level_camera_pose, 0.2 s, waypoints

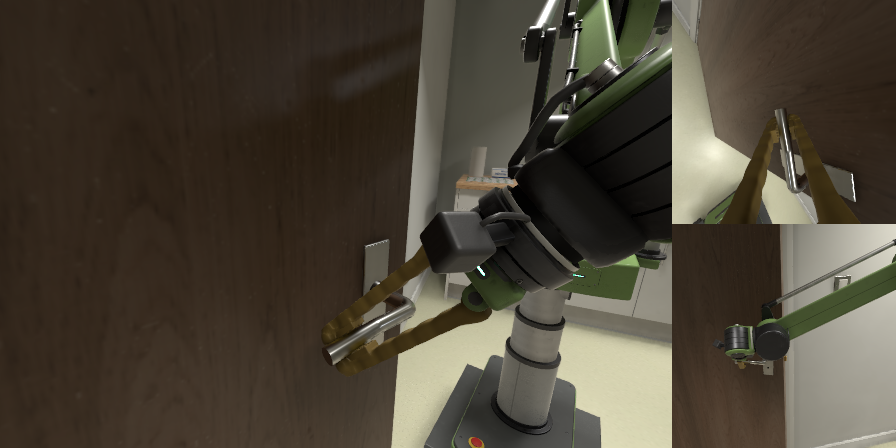R 13 182 256, -61 71 35, -52 -69 51, 11. Camera 1195, 0 26 97, 100 -1 0
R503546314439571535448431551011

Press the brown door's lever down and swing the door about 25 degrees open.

R505545311438571534449431551000
